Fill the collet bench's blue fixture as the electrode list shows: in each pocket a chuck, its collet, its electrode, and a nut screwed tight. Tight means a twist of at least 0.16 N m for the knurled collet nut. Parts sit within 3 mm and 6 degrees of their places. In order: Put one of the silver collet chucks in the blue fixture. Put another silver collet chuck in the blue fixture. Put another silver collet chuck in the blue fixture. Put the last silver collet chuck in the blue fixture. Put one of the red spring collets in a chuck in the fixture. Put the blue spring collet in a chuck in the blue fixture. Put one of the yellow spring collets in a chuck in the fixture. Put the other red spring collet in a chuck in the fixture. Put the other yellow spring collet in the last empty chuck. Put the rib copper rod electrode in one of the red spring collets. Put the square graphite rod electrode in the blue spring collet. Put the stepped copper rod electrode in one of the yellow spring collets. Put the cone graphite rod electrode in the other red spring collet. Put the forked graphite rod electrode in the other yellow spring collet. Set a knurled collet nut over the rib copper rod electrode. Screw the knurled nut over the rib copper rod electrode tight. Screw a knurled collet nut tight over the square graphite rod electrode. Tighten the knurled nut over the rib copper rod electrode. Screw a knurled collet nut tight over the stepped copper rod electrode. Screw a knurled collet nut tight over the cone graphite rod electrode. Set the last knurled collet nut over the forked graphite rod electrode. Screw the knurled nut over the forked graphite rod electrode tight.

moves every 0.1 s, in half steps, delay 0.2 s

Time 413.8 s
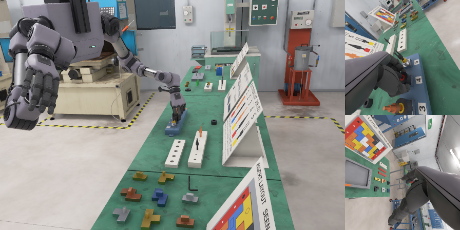C522 R416556411472582450570481431096t515488623i526605624m505606625r484606622l460602603e366583471 L498651613499600500462499592029t516474624i523429625m505431625r488457556l472460551e425586680

L500500497500394500500t500503500i500497500m500497500
L501500499501394499500t499500500i500501500m500501500r500502505l500502504
L500500497503408497500t499496500i500505500m500505500r500503511l501503509
L497500497503428497500i500505500m500505500
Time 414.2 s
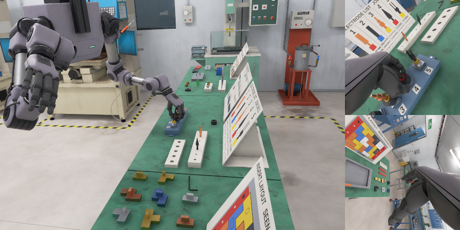C522 R416556411472582450570481431096t515488623i526605624m505606625r484606622l460602603e366583471 L498651613499600499409499541033t516476624i523427625m505429625r488458556l472460551e405597662

L500498500503474497500t500496500i500505500m500505500
L501500501501522499500t501498500i500501500m500501500
L501500504500562500500t502491498i500503499m500504498r500500499l500500499
L500500503500590500500t501485496i500506498m500506497r500500497l500500497
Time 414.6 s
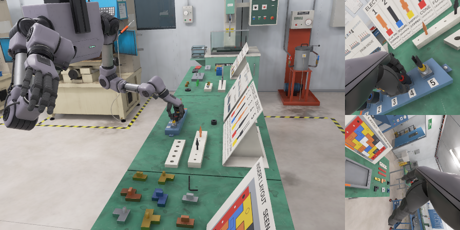C522 R416556411472582450570481431096t515488623i526605624m505606625r484606622l460602603e367583471 L497651612500600500402500519027t515474625i522431626m505433626r489460566l473463559e401600654

L501500501500602500500t501482495i499509498m500508497
L500500500500606500500i499510498r500500497
L501500501499606501500r500500497l500500498
L501500501499606501500l500500498
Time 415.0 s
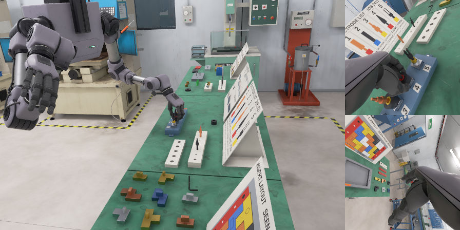C522 R416556411472582450570481431096t515488623i526605624m505606625r484606622l460602603e367583471 L498652613500600501439499579025t515472624i522431625m505434625r489460563l473463557e416591675

L500498500499576501500r500500497l500500498
L499498501499532501500r500500497l500500498
L499498501t501484496i499509498l500499498
Lt501489497i500507498m500505498r500499497l500499498
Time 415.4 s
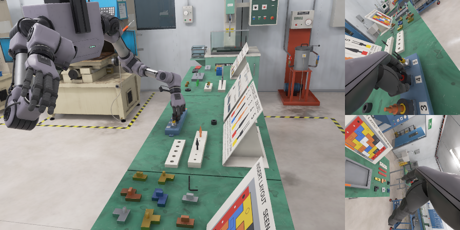C522 R416556411472582450570481431096t515488623i526605624m505606625r484606622l460602603e367583471 L498652613501600500488500599025t515472624i522431625m505434625r489460560l473463554e431585680

Lt501490498i500506499m500505499
Lt500495499i500503499m500502499r500500499
L500500500500496500500t500499500i500500501m500501500r500501502l500501501
L500502500500466500500t500501500i500499500m500499500
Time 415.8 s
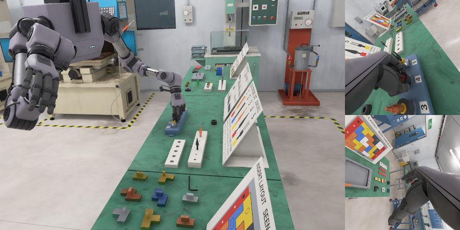C522 R416556411472582450570481431096t515488623i526605624m505606625r484606622l460602603e367583471 L498651613500600500488500599026t515473625i522431626m505433625r488459557l473462552e431585680

L497502500501426501500
L496500499500402500500t500501500i500499500m500499500
L497500497499396499500t500502500i500498500m500498500
L500500497499394499500t500506500i500495500m500495500r500500501l500500501
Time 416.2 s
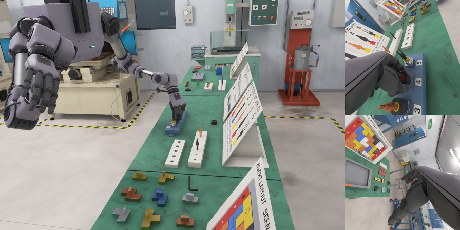C522 R416556411472582450570481431096t515488623i526605624m505606625r484606622l460602603e366583471 L497652613499600500446499584029t515475625i523429626m505431626r489460559l473463553e419589677

L499500499501394499500t500499500i500502500m500501500r500500507l500500506
L499500499501408499500t500494500i499507500m500505500
L500500497501426499500t500493500i499507500m500506500
L501500499503456497500t500494500i499507500m500501500
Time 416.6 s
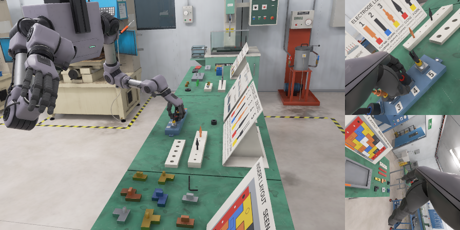C522 R416556411472582449570481431096t515488623i526605624m505606625r484606622l460602603e366583471 L497652612499600499403499526030t515475625i523430626m505431626r489461564l473463558e402599657

Lt502490497i500506498m500504498
L500500500501500501500t503478493i499511496m500509496r500500497l500500498
L500502500501504501500t505469488i499517494m500515494
L500500500t505469487r500500497l500500497
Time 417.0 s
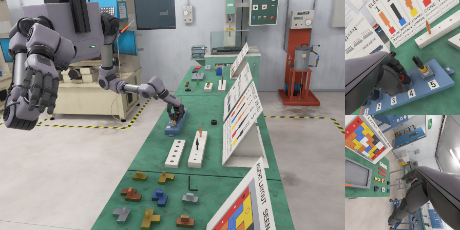C522 R416556411472582450570481431096t515488623i526605624m505606625r484606622l460602603e367583471 L497652612500600500400500507025t514472625i522432626m505433625r489460566l473463559e399602649

Lt505469488i499518495r500500497
Lt504474491i499516496m500511496r500500497l500500498
Lt504479493i499514496m500510496l500500498
Lm500509497r500500497l500500498
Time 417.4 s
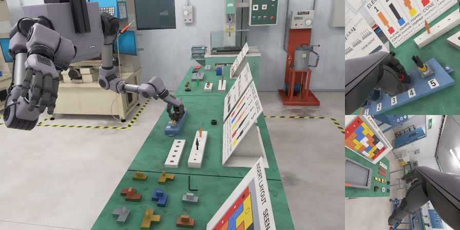C522 R416556411472582450570481431096t515488623i526605624m505606625r484606622l460602603e367583471 L497652612500600500400500508024t514472624i522432626m505434625r489460561l473463556e399602649

L500500500500516500500t504478493l500500498
L500500500500536500500r500499497l500499498
L500500503500546500500
L500500500500550500500t503477492l500499498
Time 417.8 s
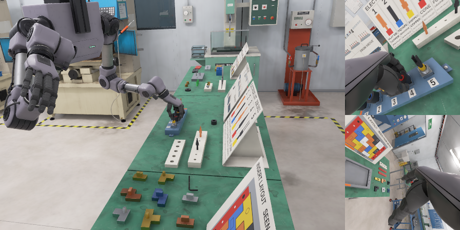C522 R416556411472582450570481431096t515488623i526605624m505606625r484606622l460602603e367583471 L497652612500600500402500520024t515472624i522432626m505434625r489460558l473463554e401600654

L500500500499550501500t503474491i499516496m500511496r500499499
L500500500499550501500t503472489i499517495m500512495l500499499
L500500500500534500500t503471489r500499499l500499499
L500500500500516500500t503469488i499518494m500512495r500498499l500499499
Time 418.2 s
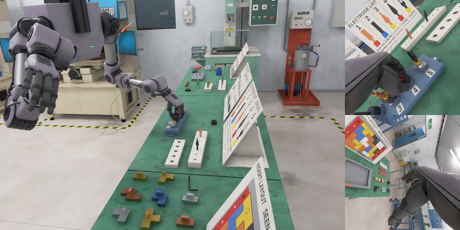C522 R416556411472582450570481431096t515488623i526605624m505606625r484606622l460602603e367583471 L497652613500600500416500554024t515472624i522432626m505434625r488459557l473461552e408596666

Lt502469488l500499499
hold
Lm500512495
hold
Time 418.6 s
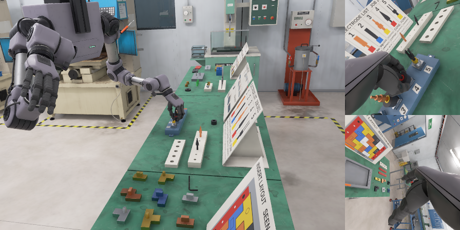C522 R416556411472582450570481431096t515488623i526605624m505606625r484606622l460602603e367583471 L497652613500600501420500560024t516472624i522432626m505435625r488457556l472460551e409594669

L499500499
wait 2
L499500499499520501500
L497500500499542501500
L499500501500550500500
L497500500500552500500
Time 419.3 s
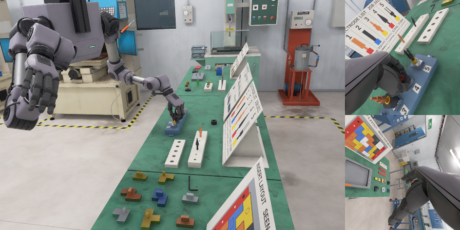C522 R416556411472582450570481431096t515488623i526605624m505606625r484606622l460602603e367583471 L498652613500600500429500571024t516472624i522432626m505434625r488457556l472460551e413592672

L499500499500552500500t500470488
L499500499499548501500
L496500499499530501500
L496500499
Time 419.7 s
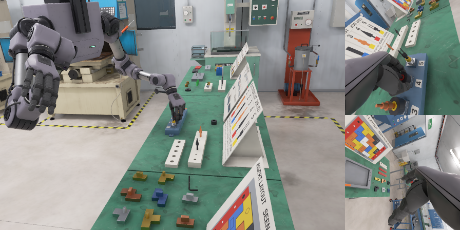C522 R416556411472582450570481431096t515488623i526605624m505606625r484606622l460602603e367583471 L498652613501600500458500591024t518471624i522431626m505435625r488457556l472460551e423587679

Lt497470488i499519494
hold
L494500497499504501500
L494500497499516501500
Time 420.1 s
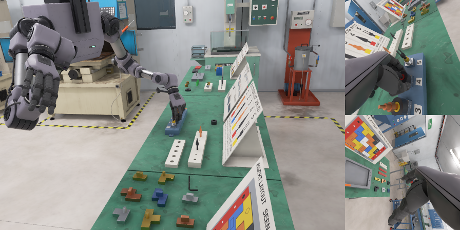C522 R416556411472582450570481431096t515488623i526605624m505606625r484606622l460602603e367583471 L498652613501600500463500593023t518471624i522431626m505435625r488457556l472460551e424587679

L494500497501530501500
L494500497501536501500t495470488
L493500496499534501500
L493502499500522503500t503472489i499520494m500509497
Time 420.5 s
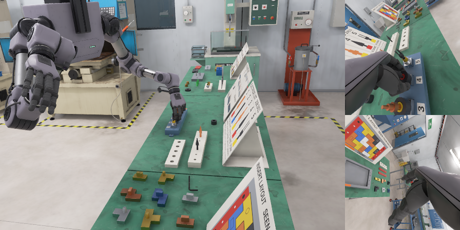C522 R416556411472582450570481431096t515488623i526605624m505606625r484606622l460602603e367583471 L498652613501600500479500598021t511470624i522431626m505437624r488457556l472460551e429586680

Lt509476491i498522493m500507498
hold
Lt512477492i498523493m500507498
L489504503500498503500t509482494i499517495m500505498
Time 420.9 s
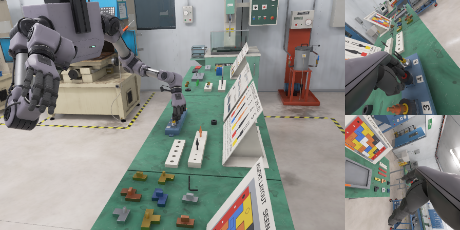C522 R416556411472582450570481431096t515488623i526605624m505606625r484606622l460602603e367583471 L499651612501600500488500599013t506465622i522432625m505441623r488457556l472460551e431586679

L489504503500490503500t503493498i500506498m500501499
L489504503501482501500t499500500i500499500m500499500
L489504503501480501500m500498500
L490502501501484501500t501501500i500499500
Lt501501500m500499500
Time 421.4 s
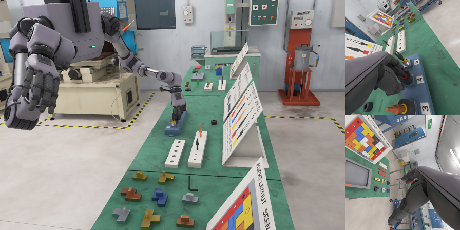C522 R416556411472582450570481431096t515488623i526605624m505606625r484606622l460602603e366583471 L499651612501600500480500598015t505465622i522431626m505440623r488457556l472460551e429586680

Lt501503500i500498500m500497500
Lt504510500i501494499m500491500r500501503l500501502
Lt506516501i501490499m500485501r500503506l501502505
Lt508518501i501492500m500484501r500503506l501503506
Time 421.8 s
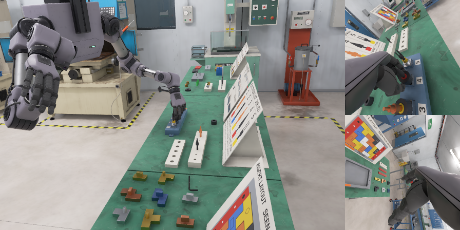C522 R416556411472582450570481431096t515488623i526605624m505606625r484606622l460602603e367583471 L498651613501600500475500597020t505468622i523428626m505437624r488457556l472460551e428586680

Lt508512501i500497500m500491501r500502507l500502505
Lt504503501i500502500m500498500l500500504
Lt502498501i500503500m500502501
Li500503500r500500502
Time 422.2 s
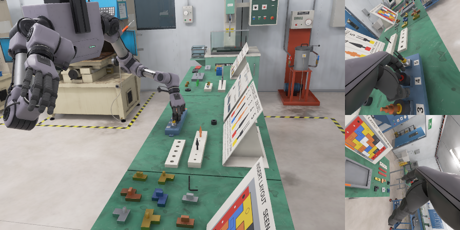C522 R416556411472582450570481431096t515488623i526605624m505606625r484606622l460602603e367583471 L497652613500600500475500597050t514486624i523420625m505421625r489460563l473463557e428586680

L500500500500492500500t500498500i500501500m500501500l500500501
L500500500500454500500t500496500i500504500m500504500
L499502499500414500500t500495500i500502500m500503499
L497500497500396500500t501485498i499507499m500507498r500500498l500500498
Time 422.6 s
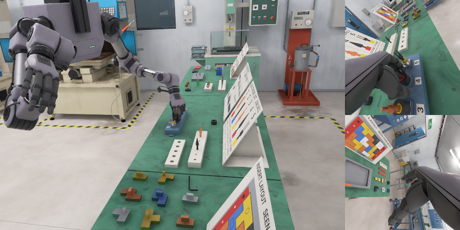C522 R416556411472582450570481431096t515488623i526605624m505606625r484606622l460602603e367583471 L498652613500600501469499595045t515483624i523423625m505423625r489460566l473462559e424587679

L499498496499402499500t500499500i500502500m500502500r500499500l500500501
L501498499500436497500t500499500i500504500m500504501r500500501l500500501
L499500499t500504501i500503501m500503501r500500501
L501500501501498499500i500504500m500504500
